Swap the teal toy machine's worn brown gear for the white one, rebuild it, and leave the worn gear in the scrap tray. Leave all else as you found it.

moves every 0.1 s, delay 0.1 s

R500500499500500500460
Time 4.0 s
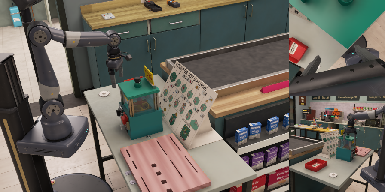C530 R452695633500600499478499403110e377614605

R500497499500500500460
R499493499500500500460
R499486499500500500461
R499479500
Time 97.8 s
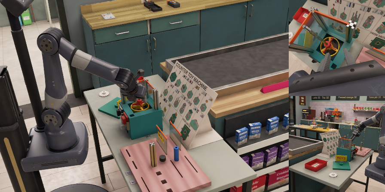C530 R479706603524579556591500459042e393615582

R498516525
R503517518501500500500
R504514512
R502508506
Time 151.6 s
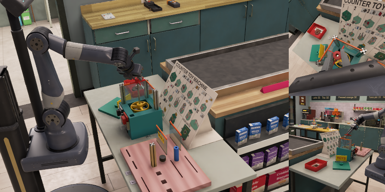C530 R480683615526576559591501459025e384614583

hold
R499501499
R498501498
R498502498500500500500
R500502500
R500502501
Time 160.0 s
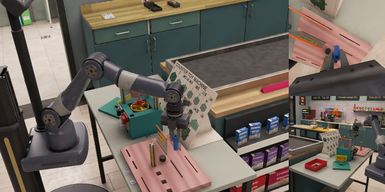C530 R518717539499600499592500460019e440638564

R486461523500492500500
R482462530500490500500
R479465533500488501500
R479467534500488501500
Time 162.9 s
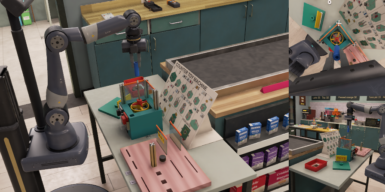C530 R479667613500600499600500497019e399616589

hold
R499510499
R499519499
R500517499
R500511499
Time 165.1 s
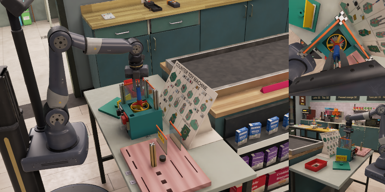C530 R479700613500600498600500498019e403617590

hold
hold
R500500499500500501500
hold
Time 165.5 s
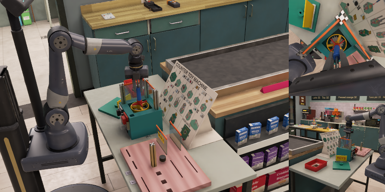C530 R479700613499600499600501498019e403617590

hold
R499500499500500500519
hold
hold
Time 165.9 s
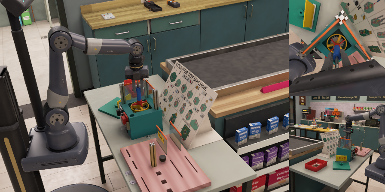C530 R479701613499600499600501498035e403617590

hold
R500499500
R500494500
R499487499
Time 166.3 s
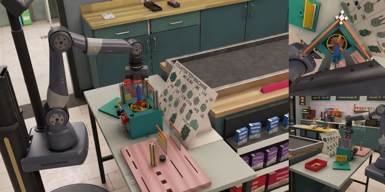C530 R479700613499600499600501498038e403617590

R499476499
R501468497500500500497
R502470488500497500500
R504477476500494500500
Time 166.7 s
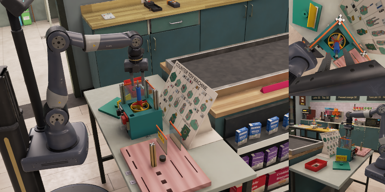C530 R479688611499600499600501500035e400616588

R508487463500491500500
R510495454500489500500
R511502450500488500500
R511506450500487500500
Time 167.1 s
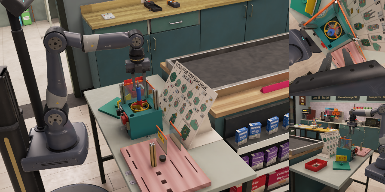C530 R482685593499600499599501515035e400616585

R511511449500487500500
R510513451499488500500
R510515450499490500500
R511516451500493499500
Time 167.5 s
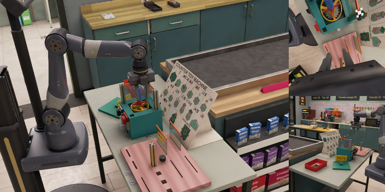C530 R486691571498600499595502533035e405617581

R510518453500496499500
R510519453
R510520454
R509523454
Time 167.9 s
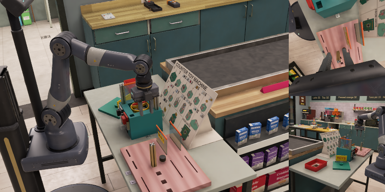C530 R490699551499600500593501536035e412620574

R509525456
R509527460
R507529469
R504528480
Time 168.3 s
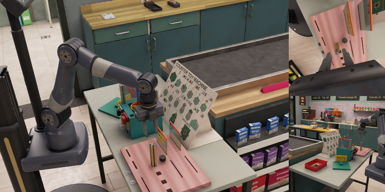C530 R493711533499600500593501536035e421624566

R501529490
R500528497
R499522500
R499515500
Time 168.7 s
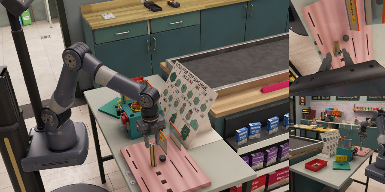C530 R493723531499600500593501536035e425627563

R499507500
hold
hold
hold
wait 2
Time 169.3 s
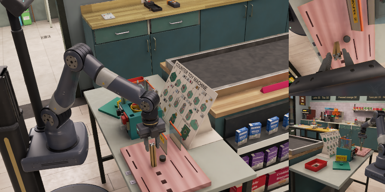C530 R493725531499600500593501536035e425628563

R499499501
hold
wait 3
R500499500500500500465
hold
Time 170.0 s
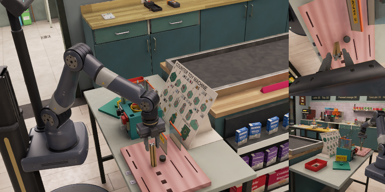C530 R493724531499600500593501536030e425628563

hold
hold
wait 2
R499499501
R499493501
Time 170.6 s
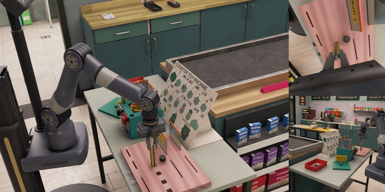C530 R493724531499600500593501536019e425628563

R499485500
R500472500
R499461500
R498454503
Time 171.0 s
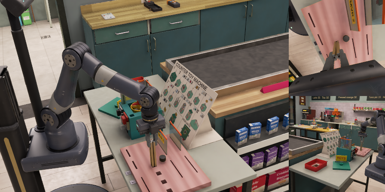C530 R493716531499600500593501536019e422625565

R496453506
R492456517
R487461529
R483467539
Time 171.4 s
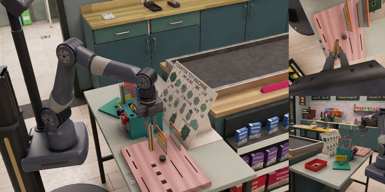C530 R491696536499600499593501536019e414621570

R481475543
R479481545
R478484547
R479488547
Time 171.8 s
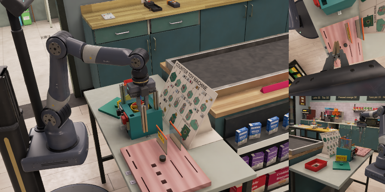C530 R484686556499600499593501536019e402616578

R479491549
R479495548
R478499549
R480504544
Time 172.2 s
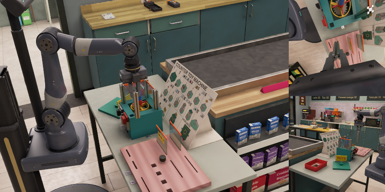C530 R475683577499600499593501536019e391614583

R483508539
R489510525
R494510513
R498506504501500500500
